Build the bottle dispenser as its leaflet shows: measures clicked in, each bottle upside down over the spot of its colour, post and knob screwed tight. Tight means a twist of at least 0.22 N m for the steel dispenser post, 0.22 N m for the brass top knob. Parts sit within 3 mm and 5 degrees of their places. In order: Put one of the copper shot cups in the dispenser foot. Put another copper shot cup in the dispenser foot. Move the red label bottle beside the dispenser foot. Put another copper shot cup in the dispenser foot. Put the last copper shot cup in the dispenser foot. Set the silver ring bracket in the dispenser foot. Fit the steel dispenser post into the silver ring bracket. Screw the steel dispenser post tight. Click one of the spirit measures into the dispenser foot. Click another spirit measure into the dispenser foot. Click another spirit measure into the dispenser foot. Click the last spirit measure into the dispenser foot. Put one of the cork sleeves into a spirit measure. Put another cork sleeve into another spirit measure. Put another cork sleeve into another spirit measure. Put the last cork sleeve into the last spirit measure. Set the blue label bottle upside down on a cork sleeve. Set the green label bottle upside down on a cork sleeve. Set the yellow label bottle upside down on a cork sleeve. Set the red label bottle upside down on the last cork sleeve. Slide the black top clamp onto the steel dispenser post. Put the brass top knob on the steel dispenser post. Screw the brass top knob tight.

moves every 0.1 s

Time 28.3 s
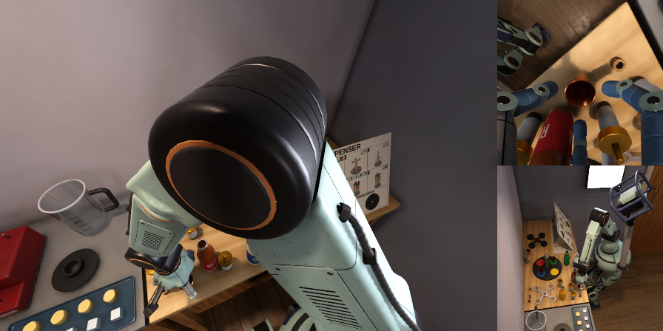C548 R453662288500600500429500570060t500462646i533519647m467519647e500526277

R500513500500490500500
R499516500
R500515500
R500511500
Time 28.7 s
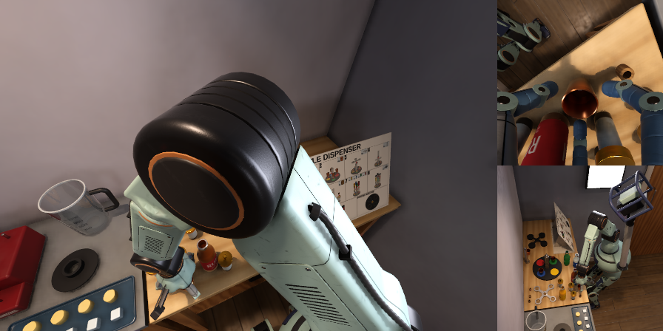C548 R453668288500600500425500566060t500462646i533519647m467519647e496529279

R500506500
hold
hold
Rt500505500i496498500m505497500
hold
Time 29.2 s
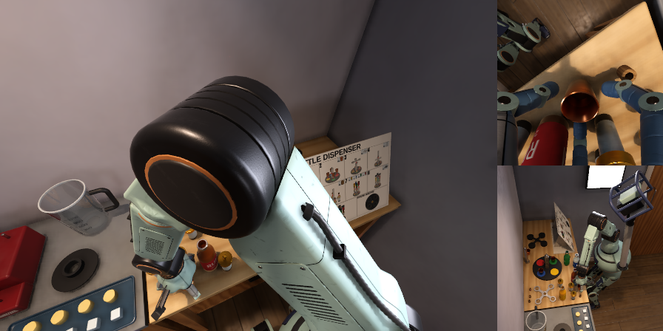C548 R453669288500600500425500566055t500465646i531518647m469518647e494530279

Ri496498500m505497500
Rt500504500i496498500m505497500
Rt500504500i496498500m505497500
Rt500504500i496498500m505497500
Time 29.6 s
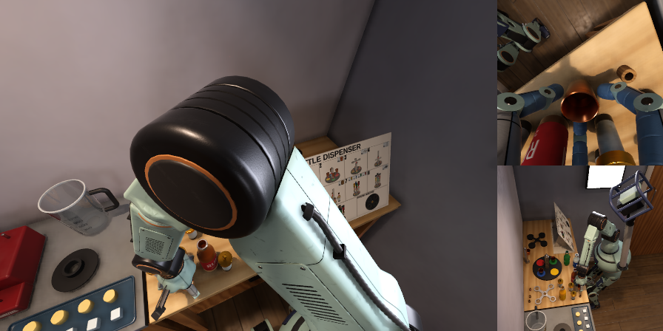C548 R453669288500600500425500566044t500470646i527516647m475514647e494530279

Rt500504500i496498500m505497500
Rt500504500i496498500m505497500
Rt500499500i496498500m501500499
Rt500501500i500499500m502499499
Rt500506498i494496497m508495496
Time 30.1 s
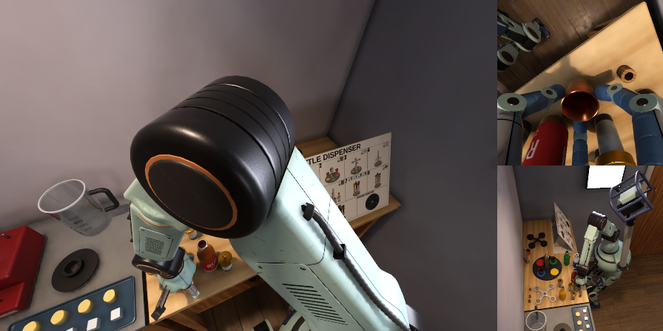C548 R453669288500600500425500566039t500471647i524514647m477513647e494530279

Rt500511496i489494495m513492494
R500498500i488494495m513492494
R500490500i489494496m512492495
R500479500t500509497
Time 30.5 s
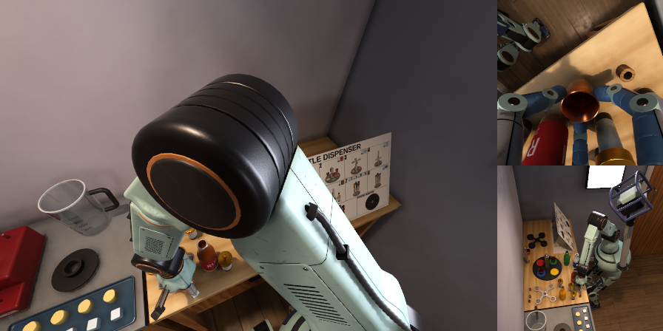C548 R453667288500600500425500566036t500473646i523513646m479513646e496529279

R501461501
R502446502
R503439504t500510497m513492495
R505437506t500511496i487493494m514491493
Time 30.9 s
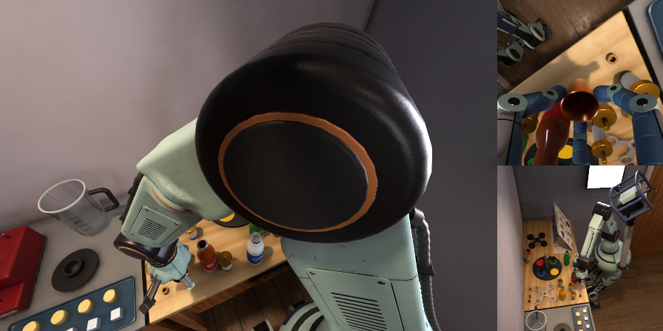C548 R454646289499600500425499566036t500473646i523513646m479512646e511519274

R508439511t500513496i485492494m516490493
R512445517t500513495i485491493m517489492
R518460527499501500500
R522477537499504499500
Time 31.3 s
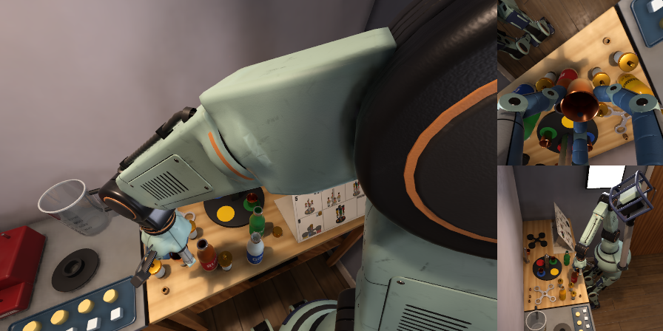C547 R460623297499600500425499566035t500473646i523513646m479512646e527513269

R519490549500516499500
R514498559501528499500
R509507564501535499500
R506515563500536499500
